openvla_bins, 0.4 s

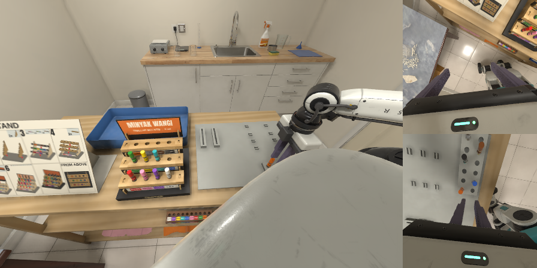R 288 97 508, -1 70 71, 7 71 -70, 28. L -450 188 142, 0 71 71, 80 -43 43, 128. Base. Head -37 45. Camera 557, 0 -71 -71

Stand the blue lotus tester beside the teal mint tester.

168 142 137 128 128 128 55 128 128 128 128 128 128 255 128 128 128 128 128
